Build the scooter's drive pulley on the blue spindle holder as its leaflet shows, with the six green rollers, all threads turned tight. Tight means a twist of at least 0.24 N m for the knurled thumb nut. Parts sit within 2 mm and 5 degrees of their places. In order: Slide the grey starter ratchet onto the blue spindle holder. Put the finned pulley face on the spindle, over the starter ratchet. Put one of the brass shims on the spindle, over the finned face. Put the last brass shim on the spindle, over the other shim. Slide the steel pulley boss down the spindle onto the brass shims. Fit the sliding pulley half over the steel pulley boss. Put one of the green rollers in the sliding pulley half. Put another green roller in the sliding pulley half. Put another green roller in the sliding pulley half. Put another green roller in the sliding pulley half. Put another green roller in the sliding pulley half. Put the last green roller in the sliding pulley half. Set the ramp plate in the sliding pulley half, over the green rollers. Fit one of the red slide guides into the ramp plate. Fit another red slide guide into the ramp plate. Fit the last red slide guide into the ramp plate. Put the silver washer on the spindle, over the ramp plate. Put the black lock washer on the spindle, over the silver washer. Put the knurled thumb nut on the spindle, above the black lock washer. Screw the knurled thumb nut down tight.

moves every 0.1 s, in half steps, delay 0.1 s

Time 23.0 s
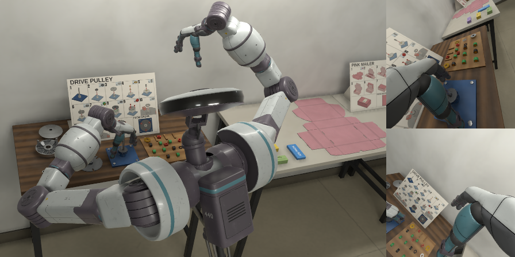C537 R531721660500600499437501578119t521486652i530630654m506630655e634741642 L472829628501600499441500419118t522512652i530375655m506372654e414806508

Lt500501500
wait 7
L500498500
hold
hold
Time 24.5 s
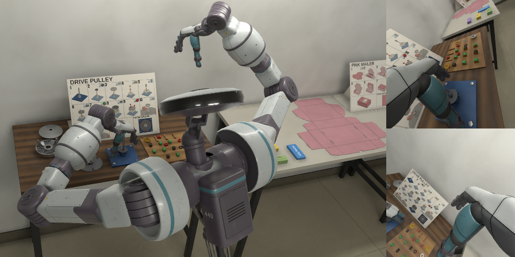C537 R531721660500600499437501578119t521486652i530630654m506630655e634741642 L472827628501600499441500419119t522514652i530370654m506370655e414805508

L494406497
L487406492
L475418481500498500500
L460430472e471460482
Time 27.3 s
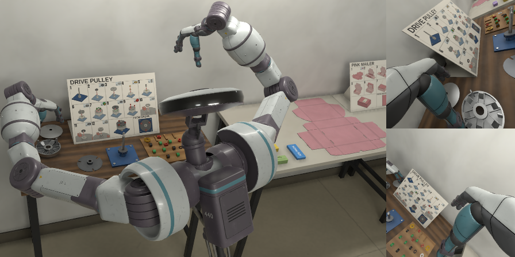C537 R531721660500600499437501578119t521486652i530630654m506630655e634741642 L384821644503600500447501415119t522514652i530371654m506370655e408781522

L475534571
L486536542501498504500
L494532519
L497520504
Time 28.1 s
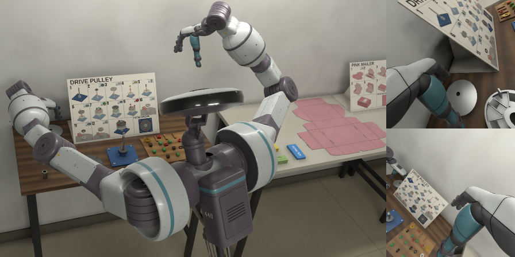C537 R531721660500600499437500578119t521486652i530630654m506630655e634741642 L379830658501600502448502414119t522514652i530371654m506370655e420772543

hold
hold
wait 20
L500502500
L502504498
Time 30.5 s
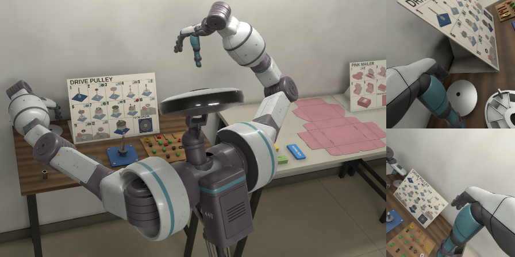C537 R531721660500600499437501578119t521486652i530630654m506630655e634741642 L379830659501600502449502414119t522514652i530371654m506370655e420772543

L507506497
L507506495
L507504495
L507506495
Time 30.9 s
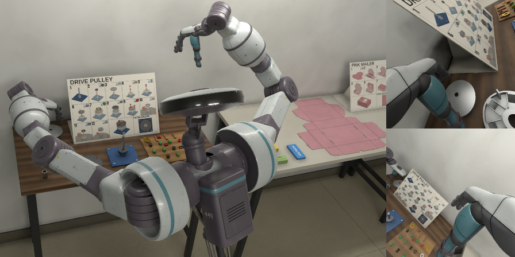C537 R531721660500600499437501578119t521486652i530630654m506630655e634741642 L380831658500600502449502414119t522514652i530371654m506370655e419775540

L509508496
L509510496
L507508495
L505508497
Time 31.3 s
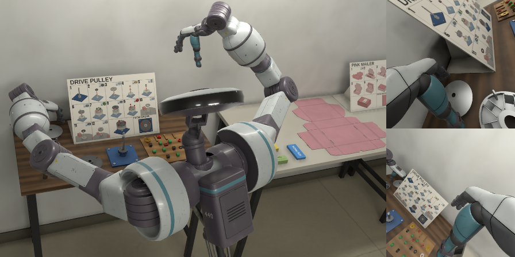C537 R531721660500600499437501578119t521486652i530630654m506630655e634741642 L382832657500600502449502414119t522514652i530371654m506370655e418778538

L503510496
L502512498
L502514498
L502512500
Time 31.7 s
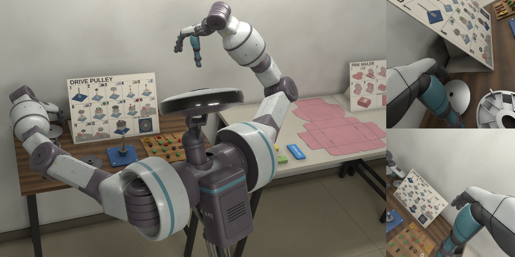C537 R531721660500600499437501578119t521486652i530630654m506630655e634741642 L383835657501600502449502414119t522514652i530371654m506370655e418779537

L500512500
L500510500
L500512500
L500512500
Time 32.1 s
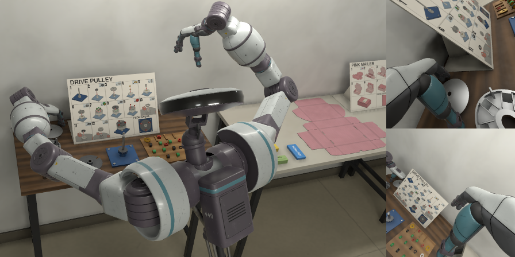C537 R531721660500600499437501578119t521486652i530630654m506630655e634741642 L383837656501600502449502414119t522514652i530371654m506370655e418780537

L498510500
L500500500
hold
hold
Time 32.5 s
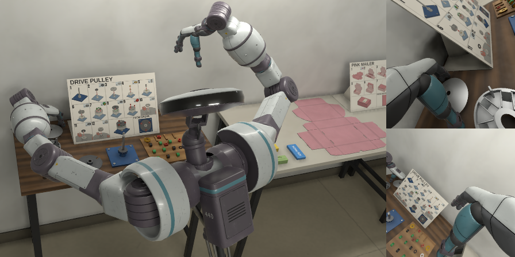C537 R531721660500600499437500578119t521486652i530630654m506630655e634741642 L383837656501600502449502414119t522514652i530371654m506370655e419780537

hold
hold
hold
hold
Lm500499500
hold
hold
hold
hold
hold
hold
hold
Lm500501500
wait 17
Lt500494502i500503501
Lt500491502i500506501m500504500
Lt500491501i500507501m500505500
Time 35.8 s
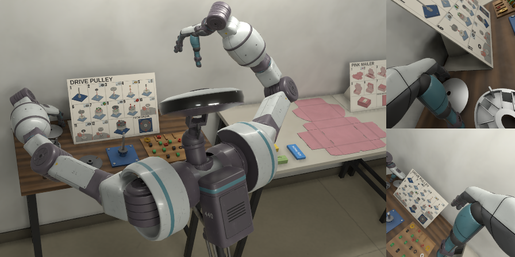C537 R531721660500600499437501578119t521486652i530630654m506630655e634741642 L383837657501600502449502414119t522513652i530371654m506370654e419780538

Li500505500m500505500
Lt500496500i500504500m500505500
Lt500495500i500504500m500505500
Lt500495500i500505500m500505500
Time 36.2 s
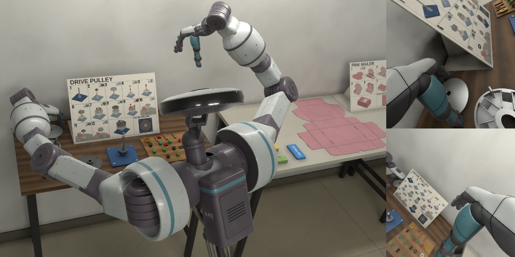C537 R531721660500600499437501578119t521486652i530630654m506630655e634741642 L383837657501600502449502414104t522504653i530380655m506377654e419780538

Lt499500500i500499500m500505500
Lm500505500
Lm500506500
Lt500496500i500502500m500501500
Lt501483501i500510501m500504500
Lt501472502i500517502m500508501
Lt501466501i499520502m500511501
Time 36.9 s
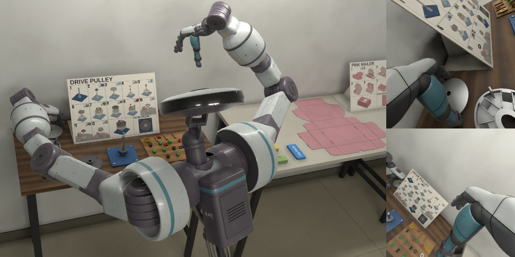C537 R531721660500600499437500578119t521486652i530630654m506630655e634741642 L383837656500600502449502414101t521502653i530381655m506381654e419780538

Lm500511500
L500496500t501468499i499521501m500512499
L500486500
L500466500m501512500
L500448498
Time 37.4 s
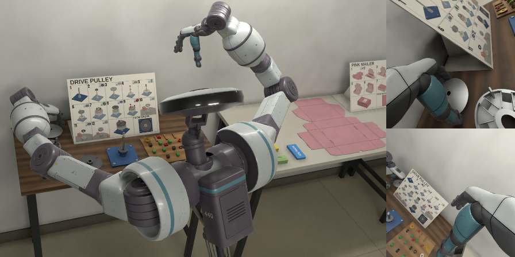C537 R531721660500600499437501578119t521486652i530630654m506630655e634741642 L383835656500600501449501414099t522501653i530382655m505382654e418780537

L504432489
L511428476500500498500
L519432453
L525444429
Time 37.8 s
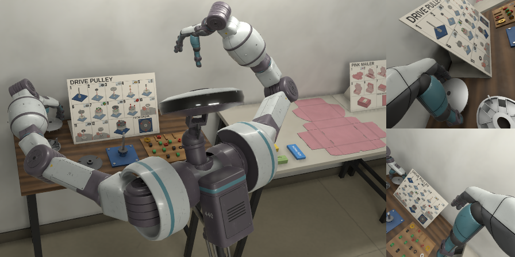C537 R531721660500600499437501578119t521486652i530630654m506630655e634741642 L385821652500600502449502414099t522501653i530382655m506381654e412780529

L534456407e452538387
L540466392e454538376
L546474384e463536373
L545478386e471530381
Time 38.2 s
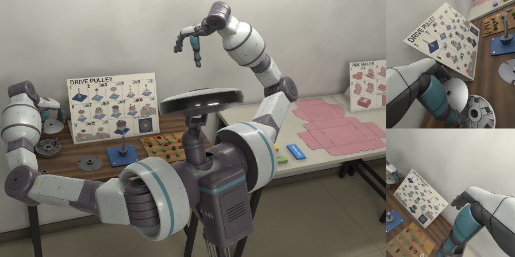C537 R531721660500600499437501578119t521486652i530630654m506630655e634741642 L390814634500600502449502414099t522501653i530382655m506381654e405786512

L548480397
L551480410
L556480427
L561480444
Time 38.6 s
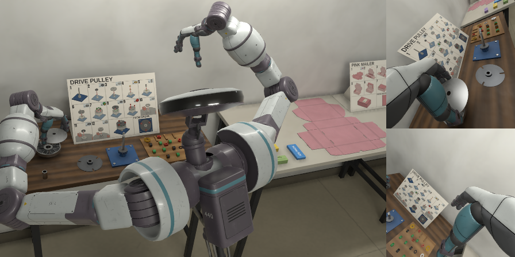C537 R531721660500600499437500578119t521486652i530630654m506630655e634741642 L400810615500600503449502414099t522501653i530382655m506381654e399791490

L569478466
L578478486
L584478507
L583480524
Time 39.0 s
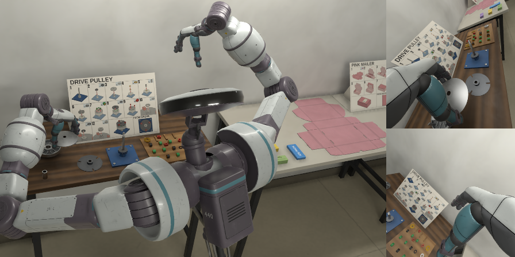C537 R531721660500600499437501578119t521486652i530630654m506630655e634741642 L414806608501600502449502414099t522501653i530382655m506381654e399793482

L584480542
L586482554
L595480567e516496578
L600478574
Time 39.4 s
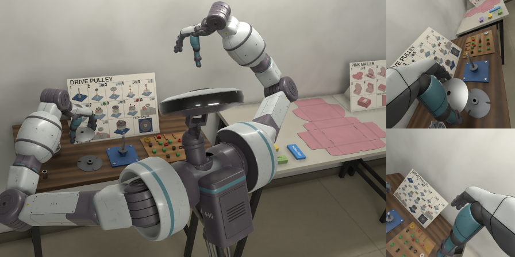C537 R531721660500600499437501578119t521486652i530630654m506630655e634741642 L431802616501600502449502414099t522501653i530382655m506381654e401794491

L602476576
L597480571
L580484560
L563492546
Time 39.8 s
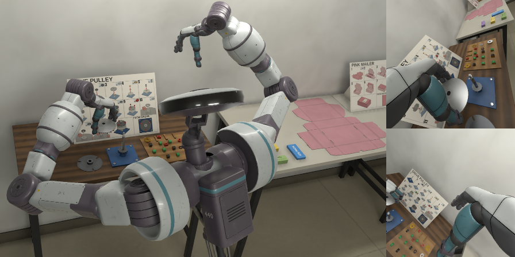C537 R531721660500600499437501578119t521486652i530630654m506630655e634741642 L451798630501600501449502414099t522501653i530382655m506381654e406793509

L538504527
L520514512
L506514503
L502508500
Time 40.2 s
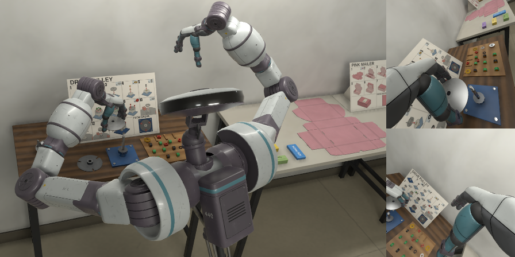C537 R531721660500600499437501578119t521486652i530630654m506630655e634741642 L458800635501600502449502414099t522501653i530382655m506381654e410793516

hold
hold
L509500494
L521500488
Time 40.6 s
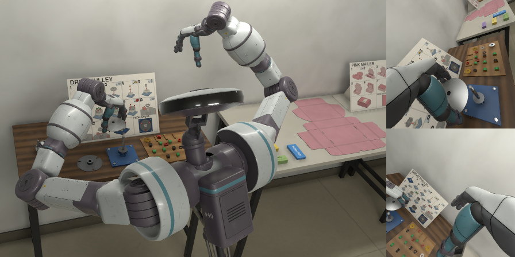C537 R531721660500600499437501578119t521486652i530630654m506630655e634741642 L459800635501600502449502414099t522501653i530382655m506381654e411794516

L536502480502500500500
L546500474
L548502472502500502500
L541500477
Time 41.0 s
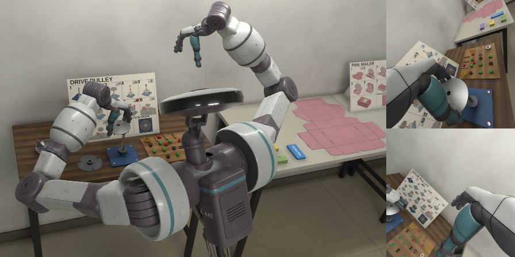C537 R531721660500600499437501578119t521486652i530630654m506630655e634741642 L466801631501600503449503414099t522501653i530382655m506381654e411796515

L532502483
L520500490
L509506494
L502512498
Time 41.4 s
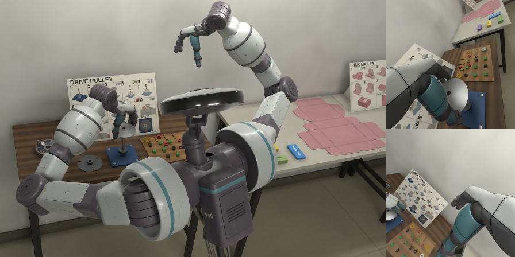C537 R531721660500600499437501578119t521486652i530630654m506630655e634741642 L471801628500600503449503414099t522501653i530382655m506381654e412798514

L500522500
L500528500
L500528498
L500526498
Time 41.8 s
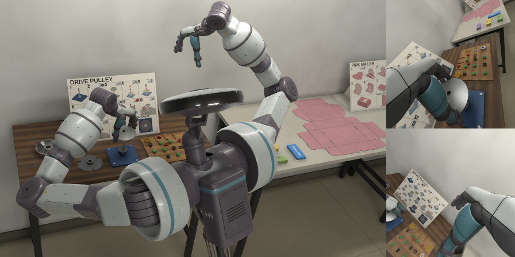C537 R531721660500600499437501578119t521486652i530630654m506630655e634741642 L472807628501600503449503414099t522501653i530382655m506381654e412801512

L500530500
L500542500
L500552500e504518480
L500558500
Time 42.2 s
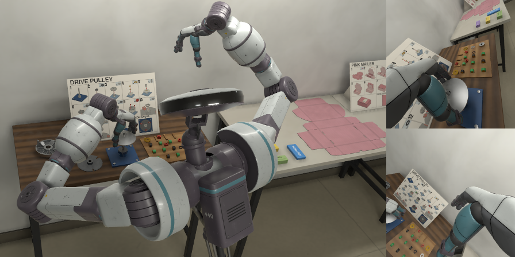C537 R531721660500600499437501578119t521486652i530630654m506630655e634741642 L472815628500600503449503414099t522501653i530382655m506381654e413804509

L500554500
L500550498
L500536500
L500522500
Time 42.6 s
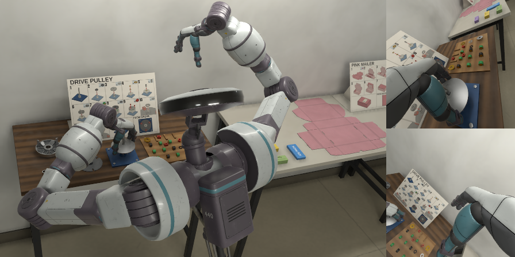C537 R531721660500600499437501578119t521486652i530630654m506630655e634741642 L471824628500600503449503414099t522501653i530382655m506381654e415807507

L502510500
hold
L500498500
hold
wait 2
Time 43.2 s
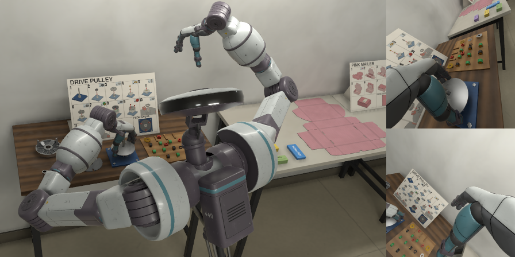C537 R531721660500600499437501578119t521486652i530630654m506630655e634741642 L471826628500600503449503414099t522501653i530382655m506381655e415809506

R498500498500500502500
R495502495497500504500
R492504490495500505500e507498497
R488506488495500507500e513494494
R485504483492502511500e518494493
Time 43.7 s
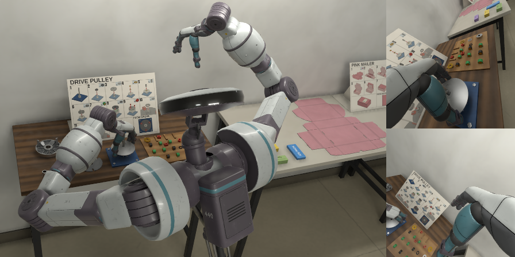C537 R529722658497600497437501578119t521486652i530630654m506630655e635741642 L471826628500600503449503414099t522501653i530382655m506381655e415809506

R482506478489502514500e520494491
R480508476485502517500e527496489
R477508471482502519500e531498487
R476508465478504520500e533496486
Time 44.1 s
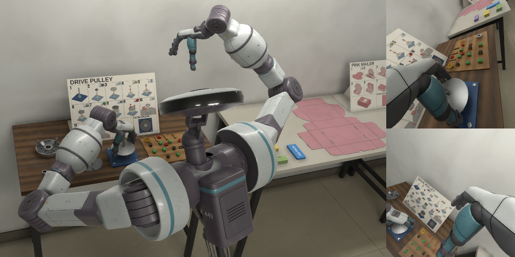C537 R525723654487599489438501579119t521486652i530630654m506630655e638740640 L471826628500600503449503414099t522501653i530382655m506381655e415809506

R473508460475504524500e534496484
R472506456471506525500e540492481
R472504452466508528500e543492477
R475502449460508529500e545496476
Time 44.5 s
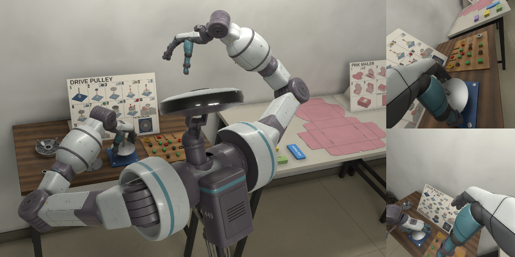C537 R518724645472592474441505580119t521486652i530630654m506630655e644739637 L471826628500600503449503414099t522501653i530382655m506381655e415809506

R477498447454510530500e546496474
R477494447449512531500e548498472
R480488445443516532500e551496469
R483484448437518531500e555498467
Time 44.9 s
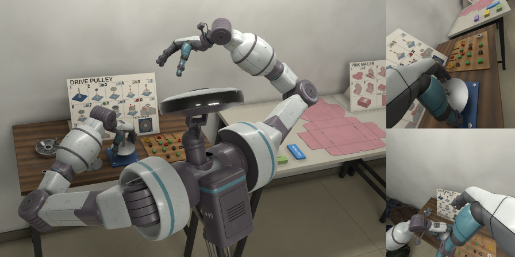C537 R512723634451572451444518581119t521486652i530630654m506630655e653738632 L471826628500600503449503414099t522501653i530382655m506381655e415809506

R488476455431520532500e556500464
R492470464427522533500e556502462
R497466473420524534500e556504460
R501460484415524533500e553504455
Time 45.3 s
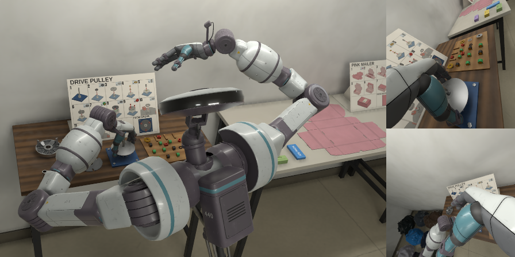C537 R508716624431532435449543575119t521486652i530630654m506630655e662737625 L471826628500600503449503414099t522501653i530382655m506381655e415809506

R506456499411526532500e551504455
R511454516406526533500
R515456529402526535500
R518462546396526534500
